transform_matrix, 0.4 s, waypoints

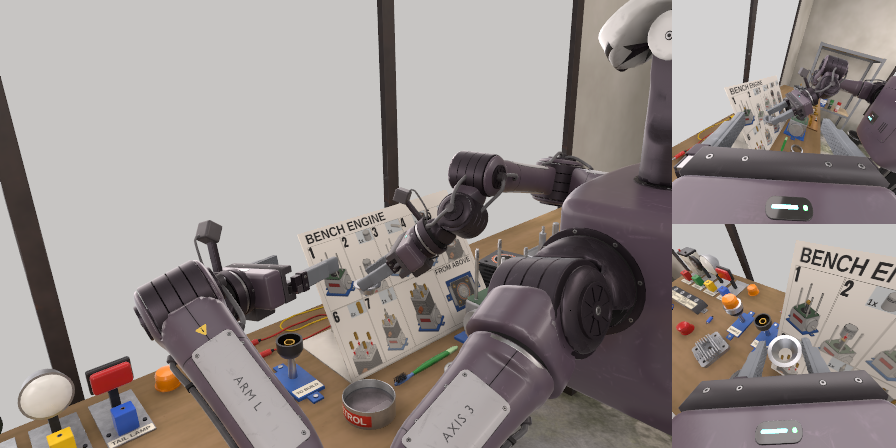R 487 122 202, 66 46 -60, 56 -83 -2, 50. L 422 311 307, 26 -96 -7, -95 -27 17, 110. Base. Camera -197 699 618, 76 -56 -33, -61 -79 -6
right matrix: 0.506 0.560 0.656 0.487 0.327 -0.828 0.455 0.122 0.798 -0.016 -0.602 0.202; gripper: 0.050
left matrix: 0.185 -0.948 0.260 0.422 -0.021 -0.268 -0.963 0.311 0.983 0.173 -0.070 0.307; gripper: 0.110
base: 0.000 0.000 0.000

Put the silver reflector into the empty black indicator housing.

right matrix: 0.533 0.483 0.694 0.513 0.296 -0.876 0.382 0.229 0.792 0.002 -0.610 0.146; gripper: 0.047
left matrix: 0.183 -0.948 0.260 0.422 -0.022 -0.269 -0.963 0.312 0.983 0.171 -0.070 0.307
